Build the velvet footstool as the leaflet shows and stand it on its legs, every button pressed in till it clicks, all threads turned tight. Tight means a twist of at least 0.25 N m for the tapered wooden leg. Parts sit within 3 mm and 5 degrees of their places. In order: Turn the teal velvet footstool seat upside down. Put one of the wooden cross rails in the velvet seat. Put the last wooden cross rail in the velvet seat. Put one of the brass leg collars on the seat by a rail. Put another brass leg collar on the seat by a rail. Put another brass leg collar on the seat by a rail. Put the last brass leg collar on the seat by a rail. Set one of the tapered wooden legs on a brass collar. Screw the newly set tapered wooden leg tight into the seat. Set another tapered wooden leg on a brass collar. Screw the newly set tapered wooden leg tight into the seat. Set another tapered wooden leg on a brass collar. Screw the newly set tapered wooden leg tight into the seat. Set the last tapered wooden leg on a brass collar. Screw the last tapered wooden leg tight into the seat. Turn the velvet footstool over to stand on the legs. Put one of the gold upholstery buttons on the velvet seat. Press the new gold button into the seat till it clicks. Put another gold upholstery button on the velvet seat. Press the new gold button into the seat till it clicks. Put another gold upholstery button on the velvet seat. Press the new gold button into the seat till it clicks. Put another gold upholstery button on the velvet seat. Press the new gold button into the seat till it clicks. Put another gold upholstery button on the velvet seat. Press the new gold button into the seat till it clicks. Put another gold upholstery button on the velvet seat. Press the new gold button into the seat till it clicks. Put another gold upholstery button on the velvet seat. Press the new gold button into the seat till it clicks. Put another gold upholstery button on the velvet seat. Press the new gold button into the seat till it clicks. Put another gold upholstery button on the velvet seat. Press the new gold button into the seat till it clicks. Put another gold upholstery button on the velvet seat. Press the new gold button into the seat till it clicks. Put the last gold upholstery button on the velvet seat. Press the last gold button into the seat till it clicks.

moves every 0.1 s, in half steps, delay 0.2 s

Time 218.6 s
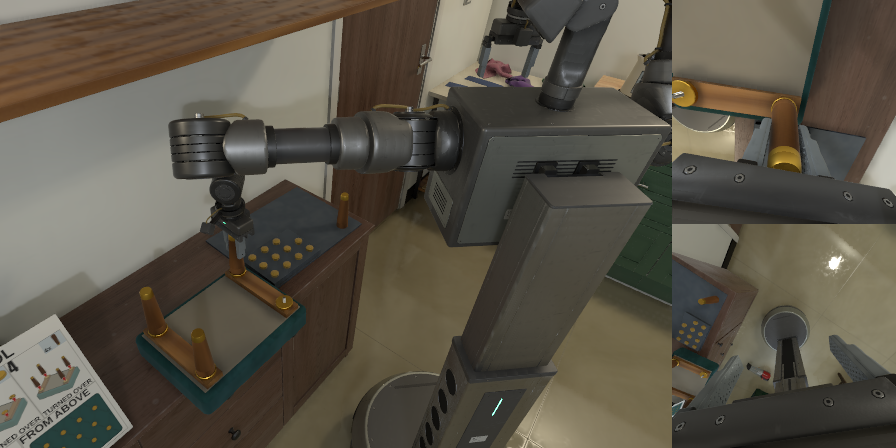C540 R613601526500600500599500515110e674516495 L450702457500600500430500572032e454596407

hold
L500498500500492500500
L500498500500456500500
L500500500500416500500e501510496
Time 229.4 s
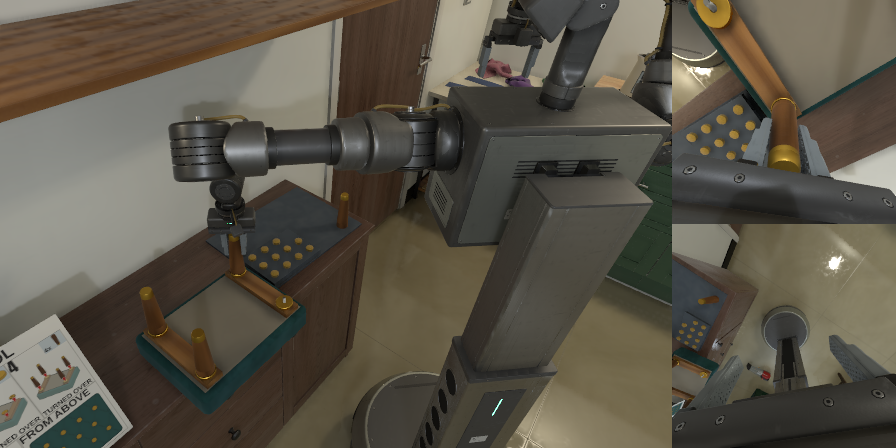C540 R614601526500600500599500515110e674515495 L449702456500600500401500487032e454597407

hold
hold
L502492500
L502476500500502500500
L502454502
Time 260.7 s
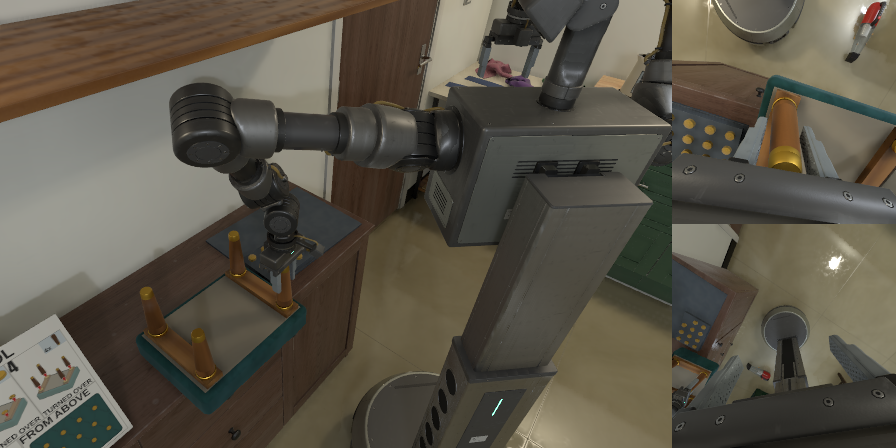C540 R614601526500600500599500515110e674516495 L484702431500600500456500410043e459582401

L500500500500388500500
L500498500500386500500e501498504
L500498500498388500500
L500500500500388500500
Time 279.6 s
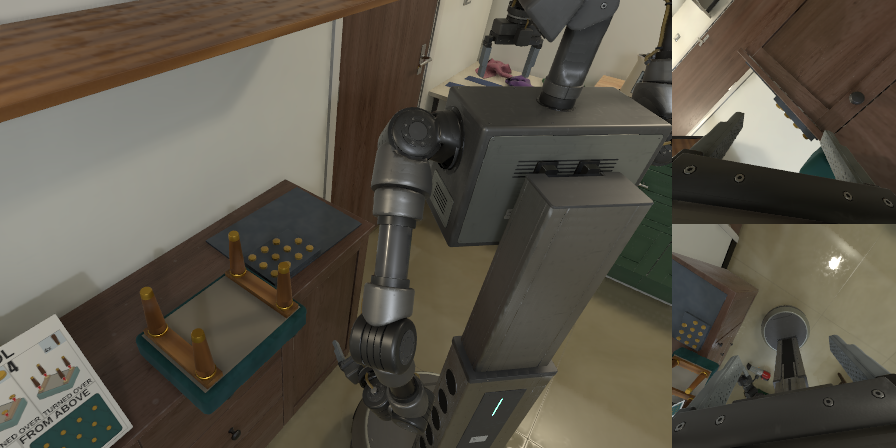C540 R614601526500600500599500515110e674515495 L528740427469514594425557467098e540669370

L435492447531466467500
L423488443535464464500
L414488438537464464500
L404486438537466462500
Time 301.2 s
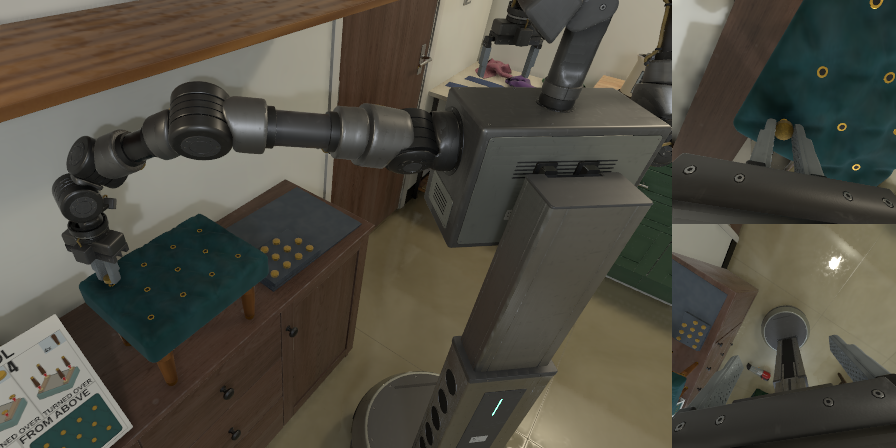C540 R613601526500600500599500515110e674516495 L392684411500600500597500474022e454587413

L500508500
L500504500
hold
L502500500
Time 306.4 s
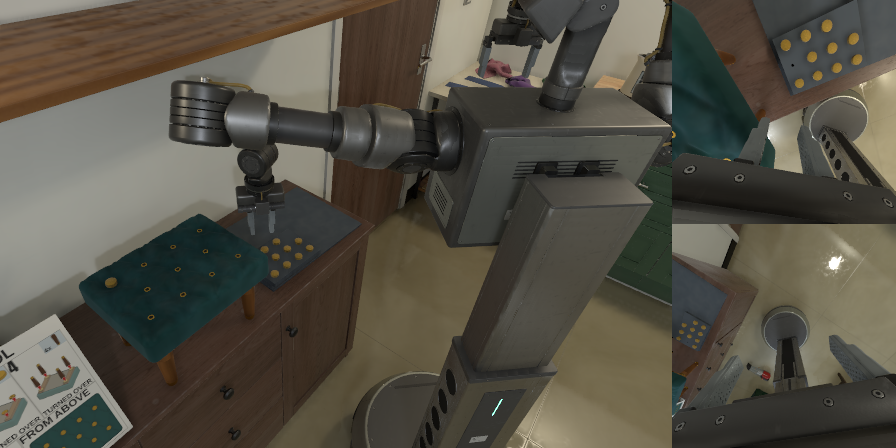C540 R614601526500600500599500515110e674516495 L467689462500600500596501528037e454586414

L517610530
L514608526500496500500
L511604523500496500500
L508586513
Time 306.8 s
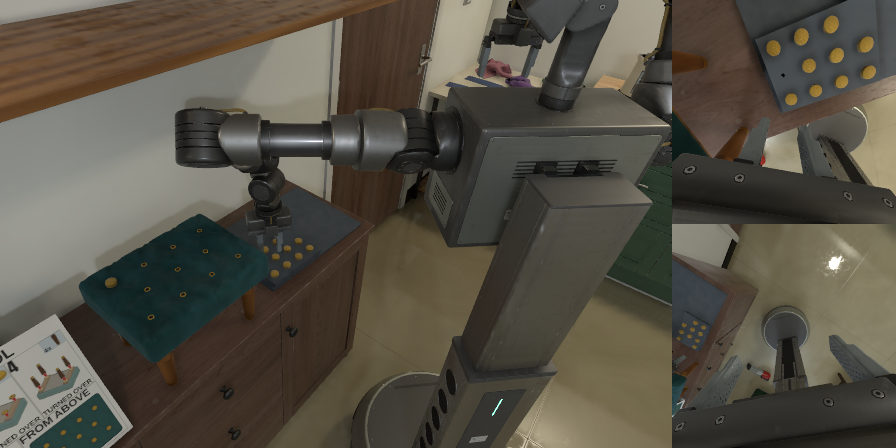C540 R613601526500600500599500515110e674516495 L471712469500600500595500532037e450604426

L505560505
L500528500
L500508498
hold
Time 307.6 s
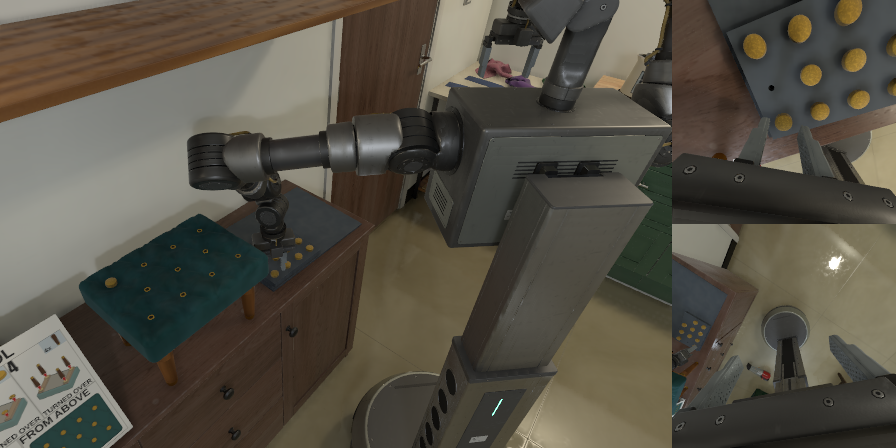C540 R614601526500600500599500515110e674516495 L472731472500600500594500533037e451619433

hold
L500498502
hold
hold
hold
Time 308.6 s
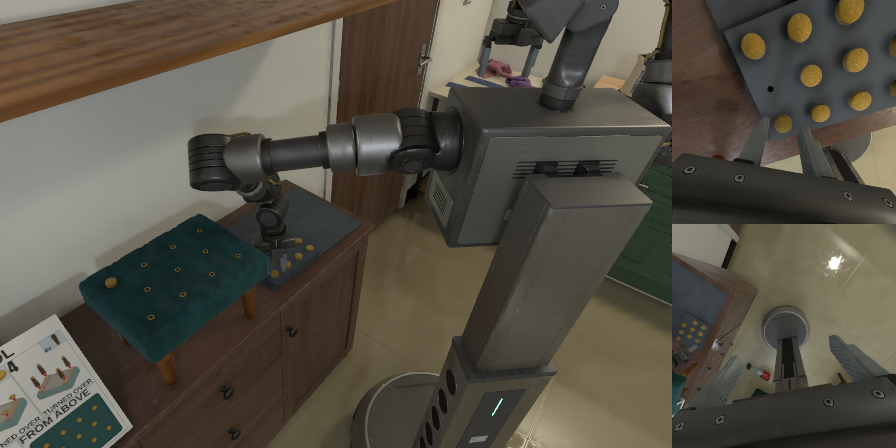C540 R614601526500600500599500515110e674516495 L472733472500600500594500533037e451620433

hold
hold
L500498500500500500463
hold
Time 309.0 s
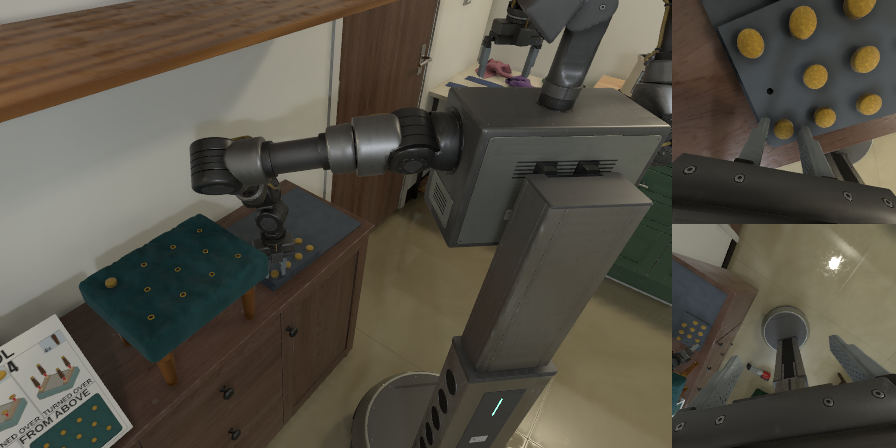C540 R613601526500600500599500515110e674516495 L472736472500600500594500533037e451622434

hold
hold
hold
hold
L502482500
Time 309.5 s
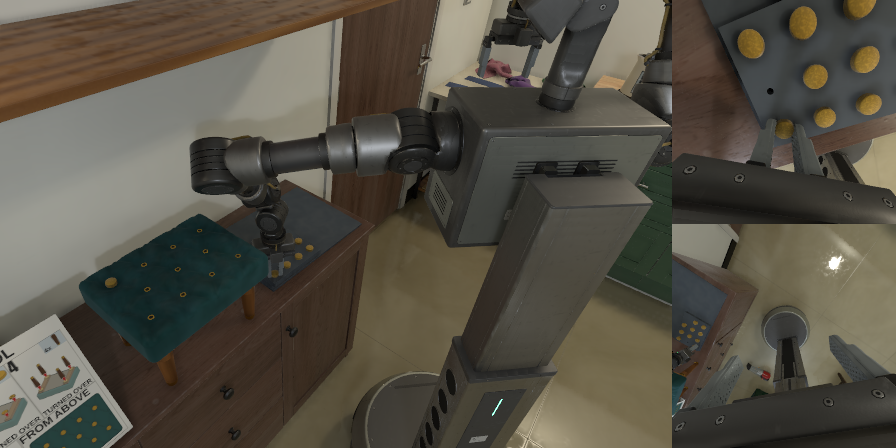C540 R614601526500600500599500515110e674516495 L472736472500600500594500533022e451622434

L502466500
L500454500
L500448498
L496426499
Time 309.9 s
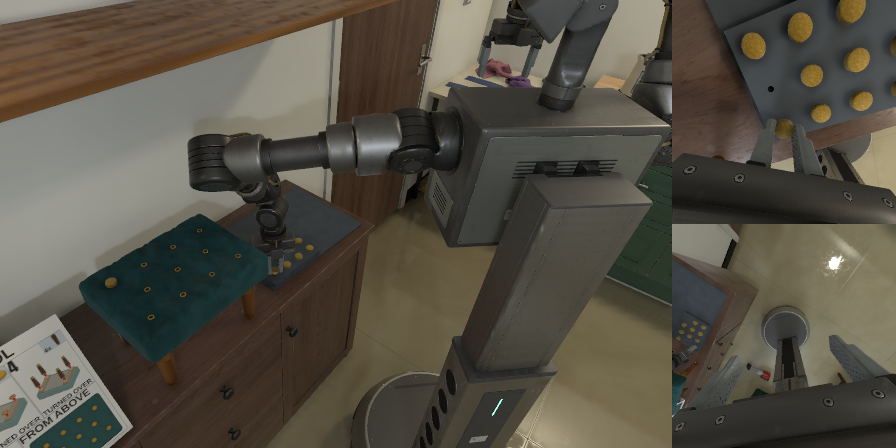C540 R613601526500600500599500515110e674516495 L472732472500600500594500533022e451620433

L489404494
L480392485500502500500
L473392480
L468392478500502500500e510420446
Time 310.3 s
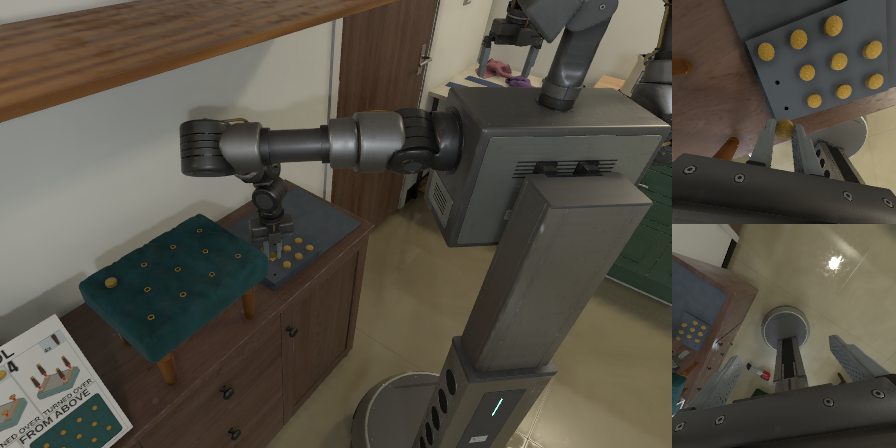C540 R613601526500600500599500515110e674516495 L471716471500600500594500533022e450609429

L468392476498502500500
L468394475500504500500
L465396471
L463402467
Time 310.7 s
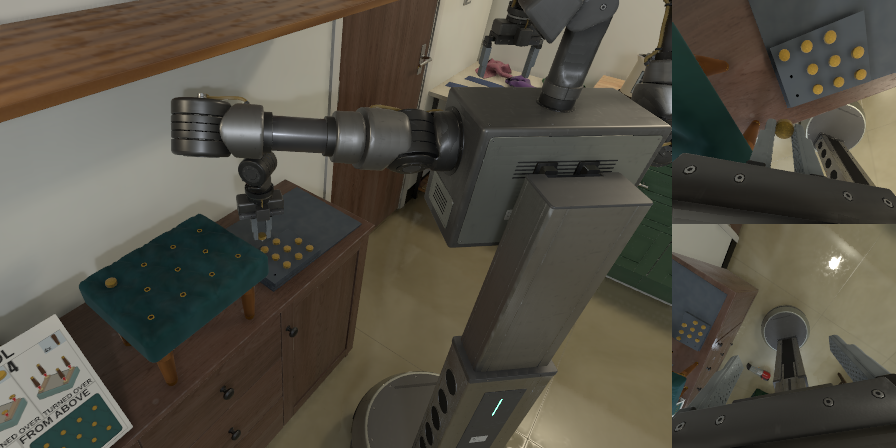C540 R614601526500600500599500515110e674516495 L464693466500600500595500531022e452593418

L456412462498504500500e530442447
L446440448498506500500e532452447
L435468433500506500500
L427490420500506500500
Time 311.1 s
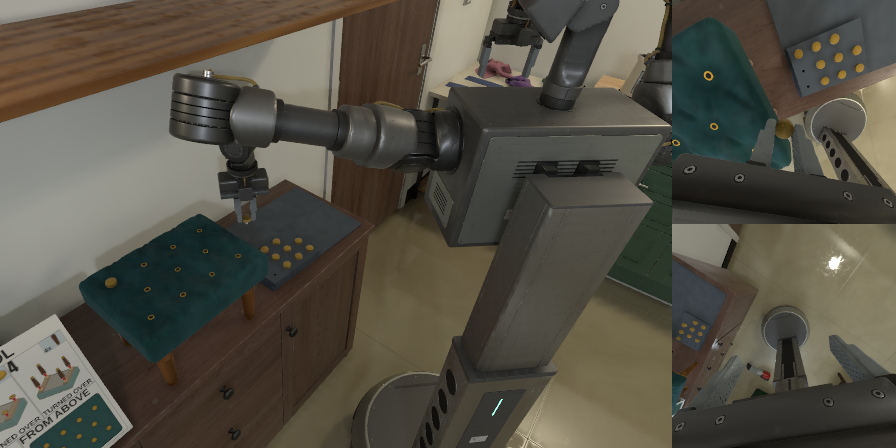C540 R614601526500600500599500515110e674516495 L456674459500600500596500529022e458578406

L426498412500506500500
L432500409500506500500
L437500404500506500500
L443498401500506502500
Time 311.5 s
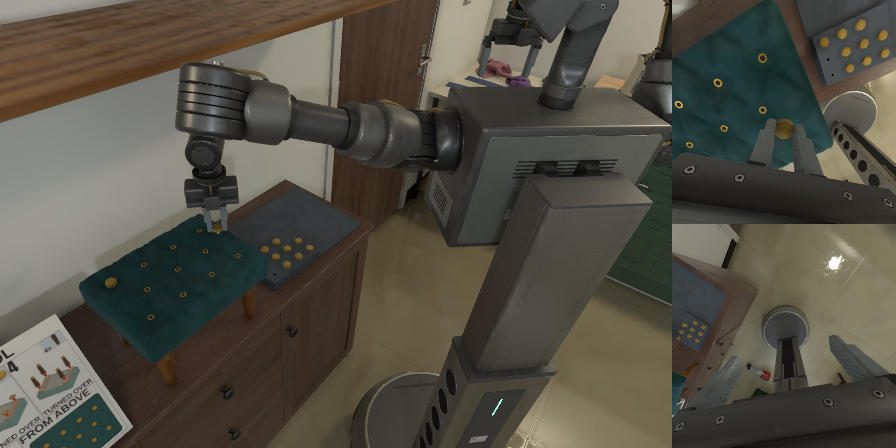C540 R613601526500600500599500515110e674516495 L442672442500600500597500525022e464571397

L446500399500506502500
L452500396498506502500
L456500393498506500500
L460498393500506500500
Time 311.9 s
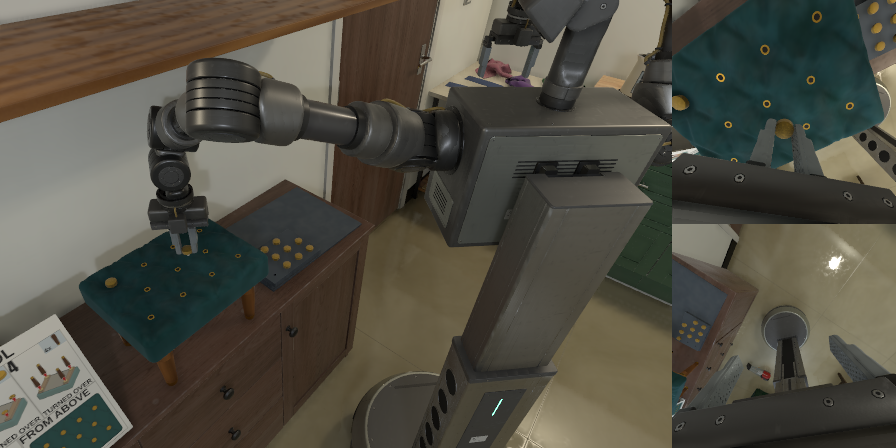C540 R614601526500600500599500515110e674516495 L430672422500600501598500520022e469567390

L466500392500506500500
L473510403498506502500
L482522418498504502500
L488532447
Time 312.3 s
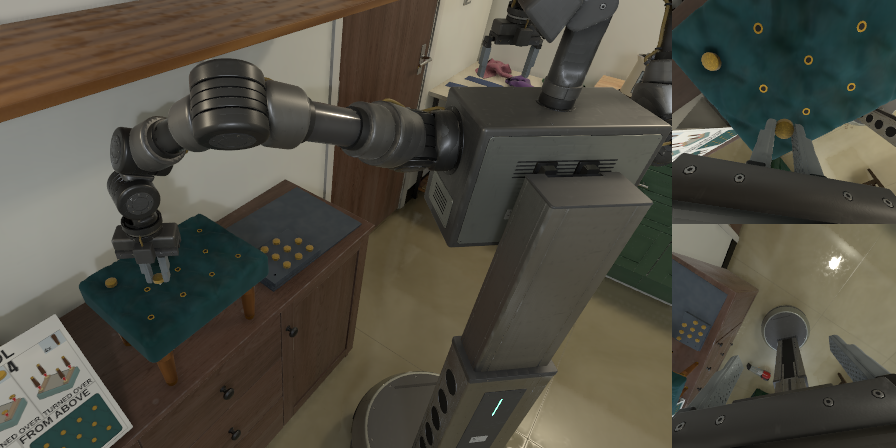C540 R613601526500600500599500515110e674516495 L422673400500600500599500516022e472566386

L494534475500502500500
L497524494
hold
hold
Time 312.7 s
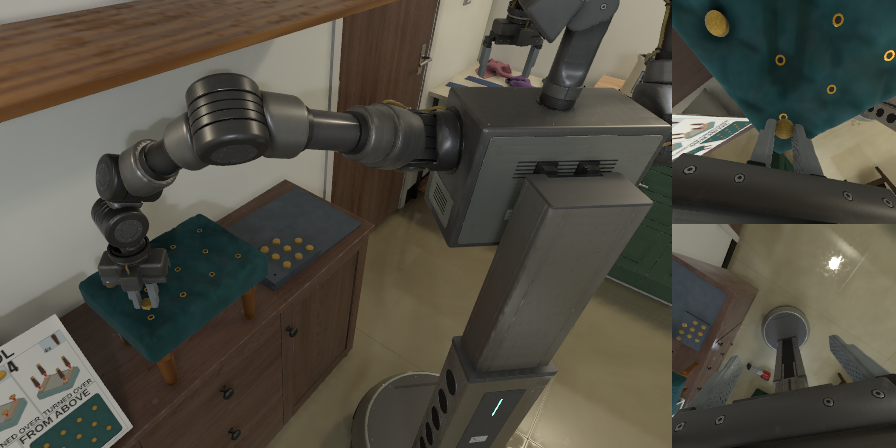C540 R614601526500600500599500515110e674516495 L420679391500600500599500514022e472571384

hold
hold
hold
hold
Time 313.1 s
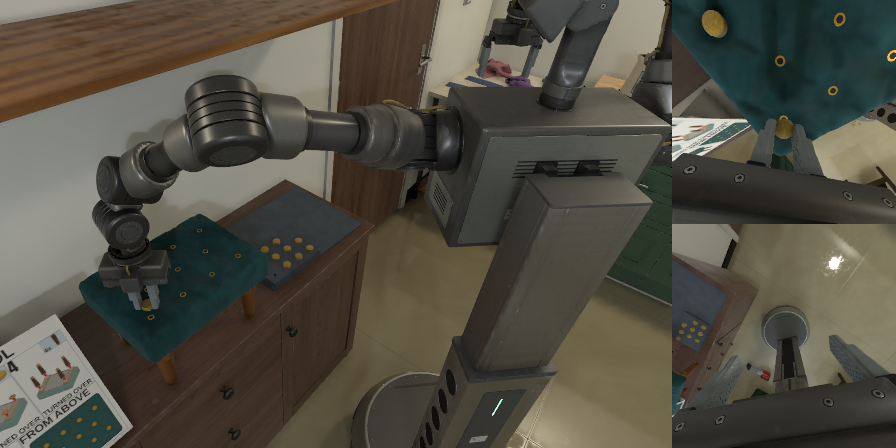C540 R614601526500600500599500515110e674516495 L420679391500600500599500514022e471571384

L502502498
L501504494
L501506494
L502508498
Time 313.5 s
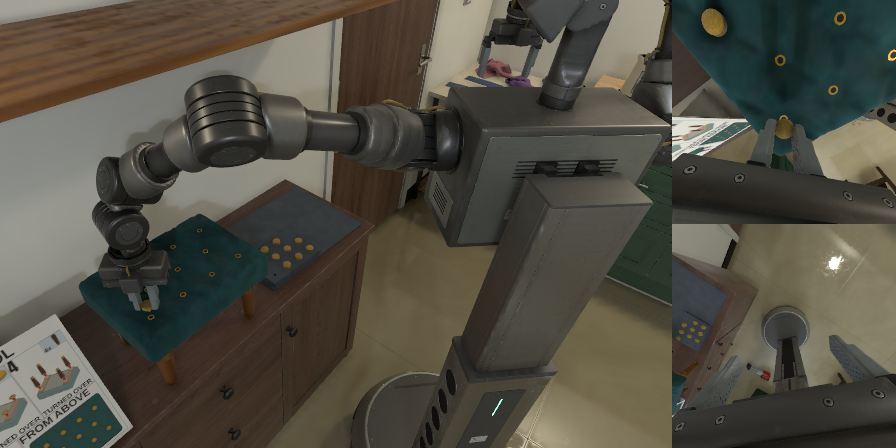C540 R613601526500600500599500515110e674516495 L420680391500600500599500514022e472572384

L502512500
L500512500
L500512500
L500510500
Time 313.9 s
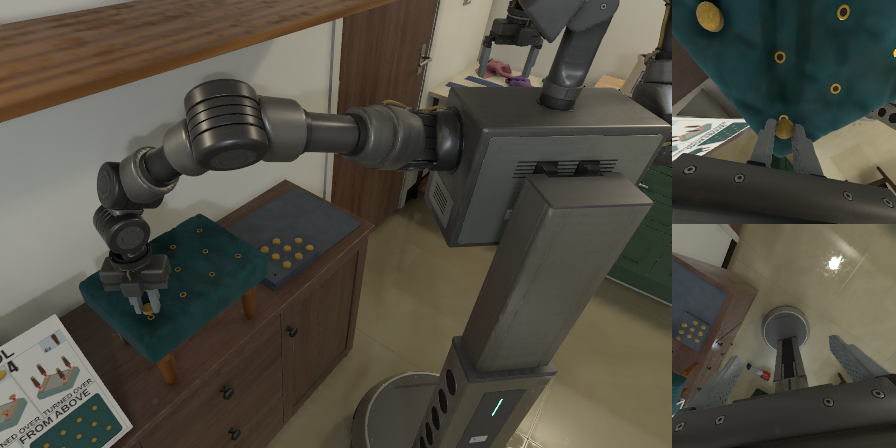C540 R614601526500600500599500515110e674516495 L420682390500600500599500514022e471573384

L500510500
L500510500
L502512502
L500510502
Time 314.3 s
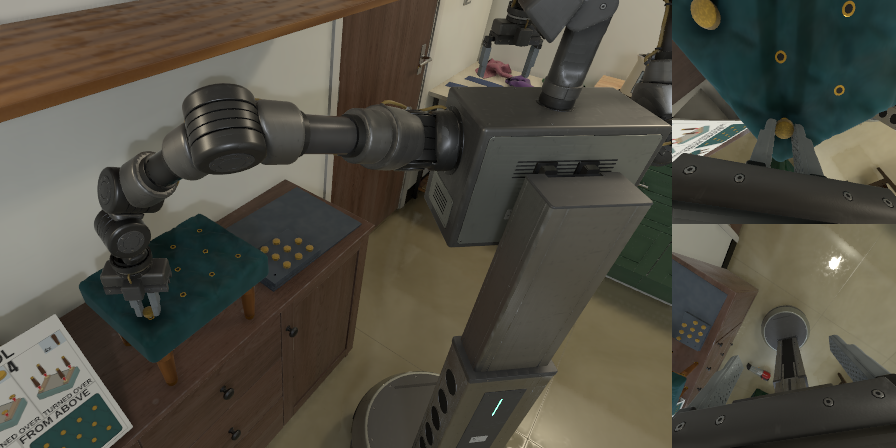C540 R614601526500600500599500515110e674516495 L420684390500600500599500514022e471574384

L500506500
hold
hold
hold
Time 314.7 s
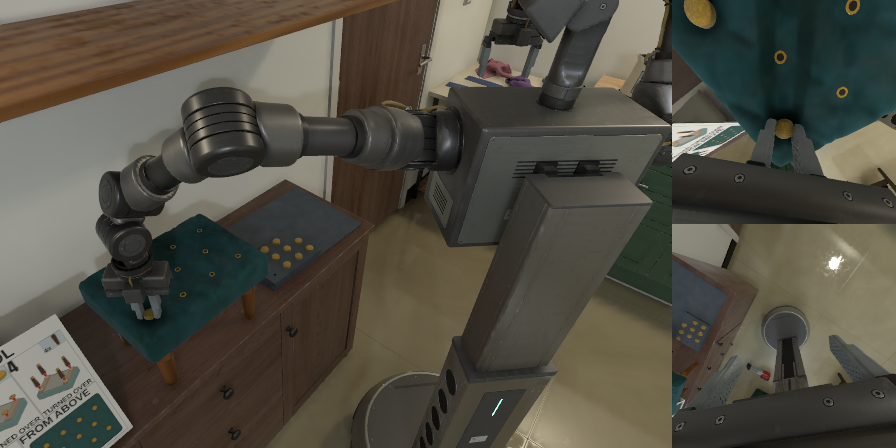C540 R613601526500600500599500515110e674516495 L420686390500600500599500514022e470576384

hold
L500500500500500500510
L500500500500500500507
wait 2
L502498500
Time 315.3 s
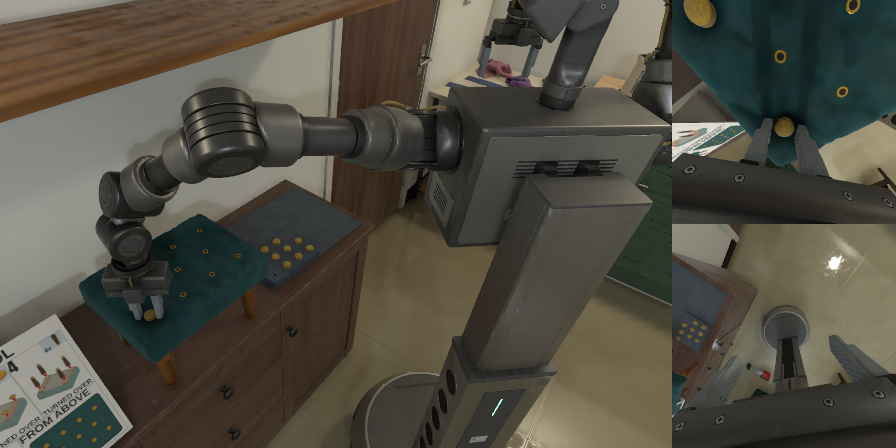C540 R614601526500600500599500515110e674516495 L420686390500600500599500514032e470576384

L502490500
L500482500
L500484500
hold
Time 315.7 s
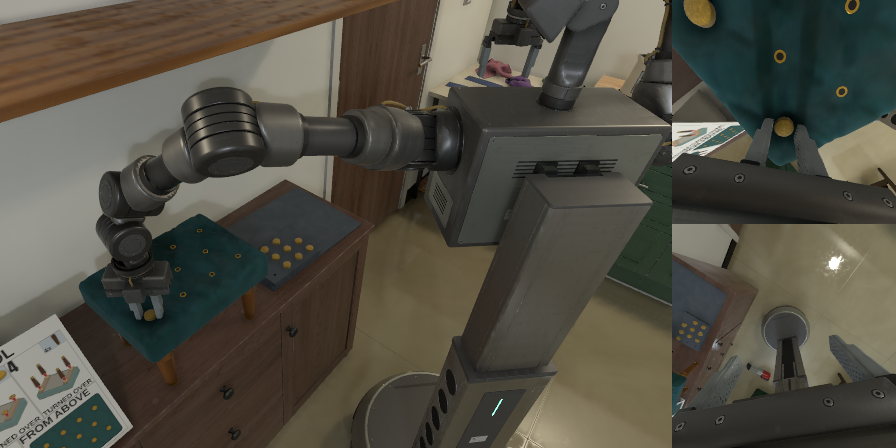C540 R613601526500600500599500515110e674516495 L420685390500600500599500514029e470575384

hold
L500500500500500500484
hold
hold
hold
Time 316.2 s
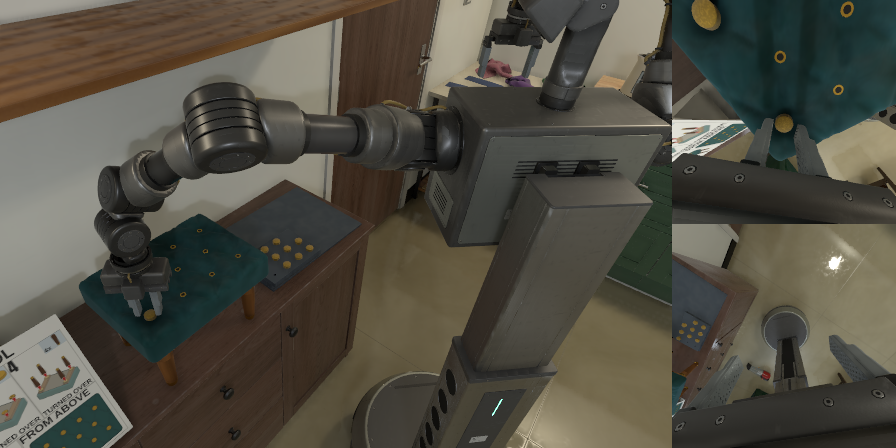C540 R614601526500600500599500515110e674516495 L420683390500600500599500514029e471574384

hold
L500504500
L500512500
L500520500
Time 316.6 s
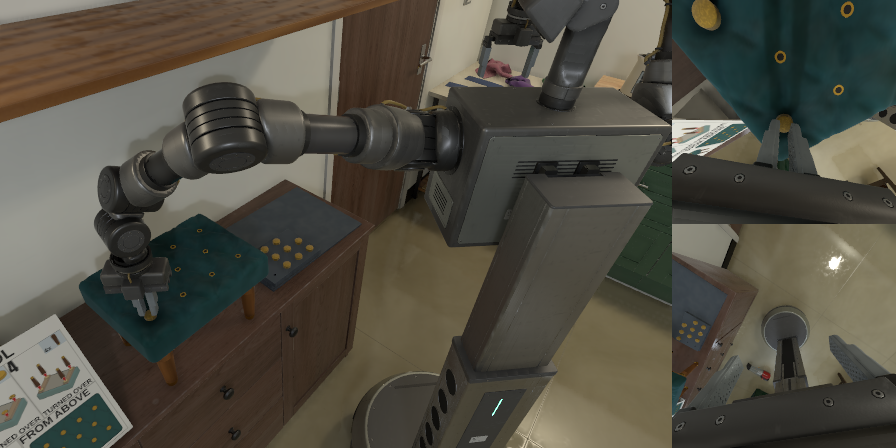C540 R614601526500600500599500515110e674516495 L420683390500600500599500514013e471574384

L500522502
L500526502
L500532500
hold
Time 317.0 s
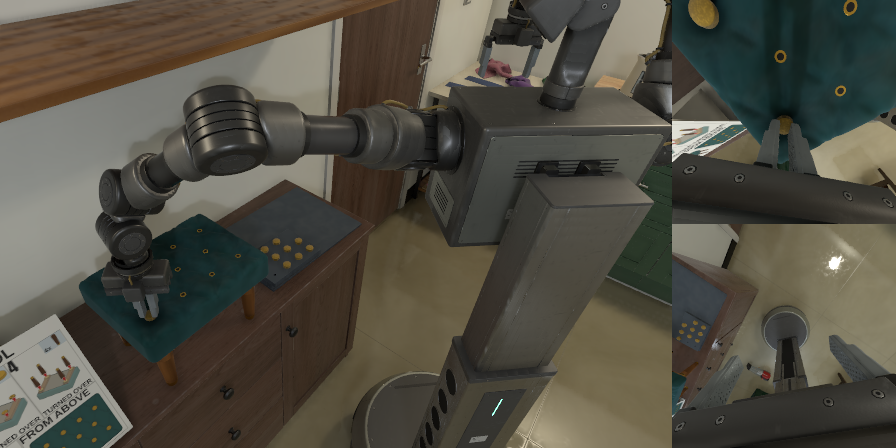C540 R614601526500600500599500515110e674515495 L420684390499600500599501514013e470575384

hold
hold
L500512502
L500496502
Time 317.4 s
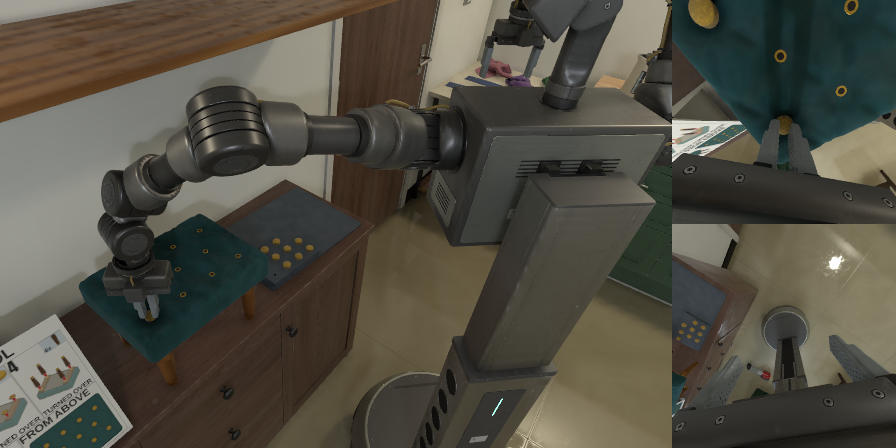C540 R615601527500600500599500515110e674516495 L420685390498600500599502514013e470576384

L505482505
L516470510500498498524
L544466522500494500500e525474480
L570472534500490500500
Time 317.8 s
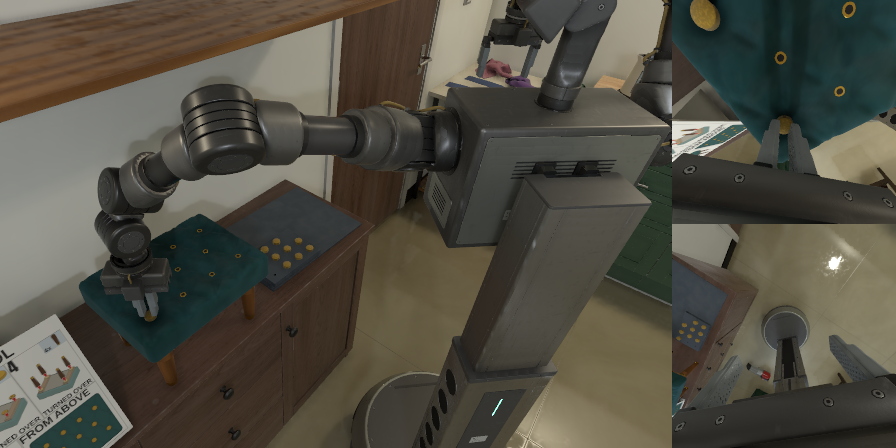C540 R613601526500600500599500515110e674516495 L420683390500600500599500514013e471574384

L588484547500488500500
L593496553500486500500
L594502559502486500500
L592504563502486498500
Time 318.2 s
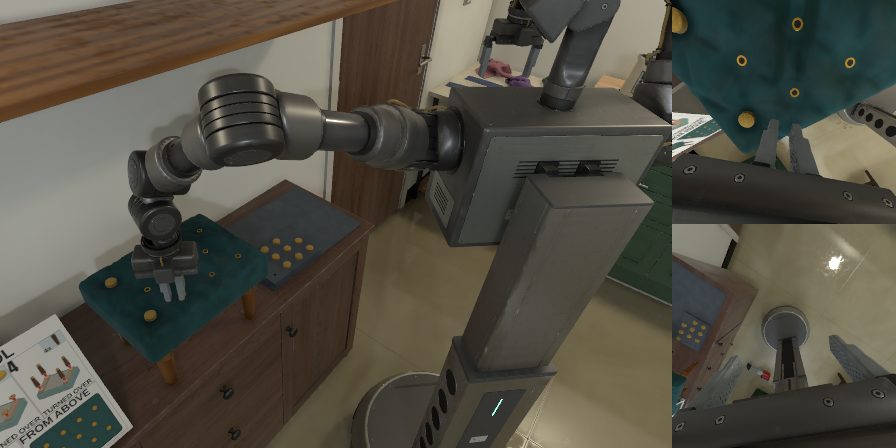C540 R614601526500600500599500515110e674516495 L435678398499600500598501521023e477568379

L589502569500484498500
L584502576500484498500
L575502582500484500500
L566504589502482500500
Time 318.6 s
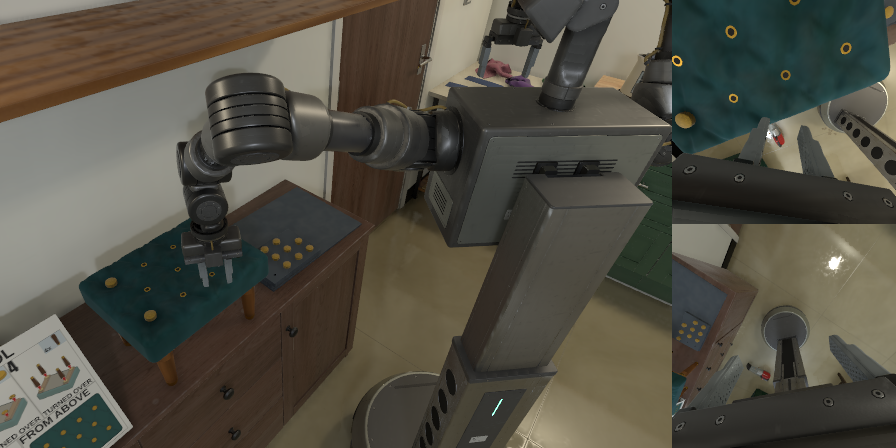C540 R613601526500600500599500515110e674516495 L453679411499600500595501532037e481566376

L551504597502480498500e449520550
L536504604500480498500e437528566
L521502610500482500500e433536579
L507504612500482500500
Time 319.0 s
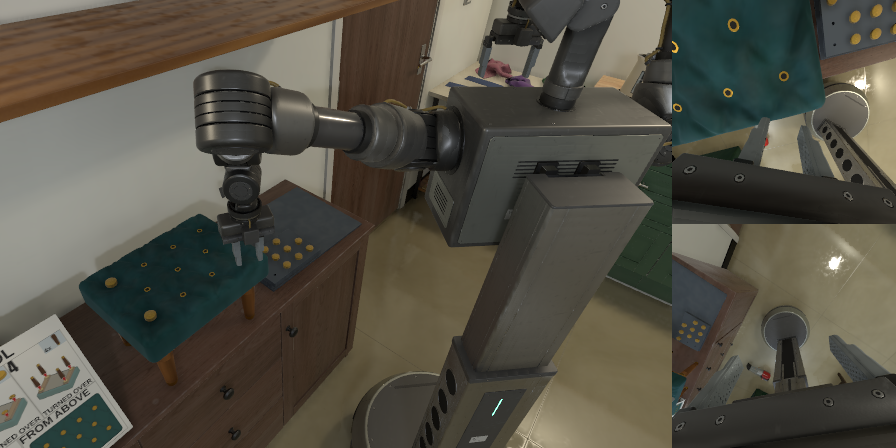C540 R614601526500600500599500515110e674516495 L466679430500600500590500543037e474568383

L492504610500482500500
L484510606500484500500
L480530594502486500500
L478554580502488500500
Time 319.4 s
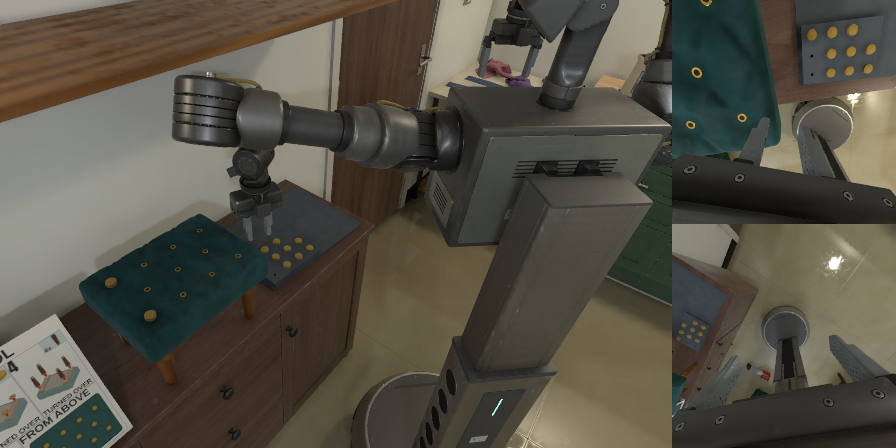C540 R614601526500600500599500515110e674516495 L466680452500600500584501554037e461576400

L477576564500492500500
L480590556500494500500
L481598549500494500500
L479598550500492502500
